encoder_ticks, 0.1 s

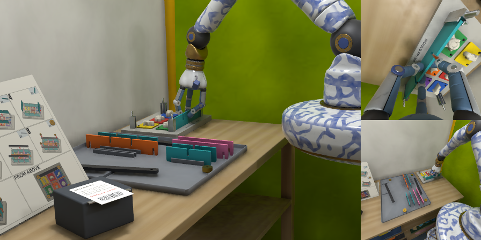R joints 13 44 3 96 5 34 -16, 576 -81 847, 13 7 -99, 99 1 13, 18, tips 0 -1 143, 17 15 145, -22 15 145. Torso joints 538. Base. Camera -255 1605 1286, 44 -86 -24, -89 -45 -4
2197,2546,2085,3140,2105,2436,1868,18,0,-1,143,17,15,145,-22,15,145,538,0,0,2048

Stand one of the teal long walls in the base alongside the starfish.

2196,2539,2085,3155,2107,2426,1872,16,0,5,140,16,9,145,-22,12,145,538,0,0,2048
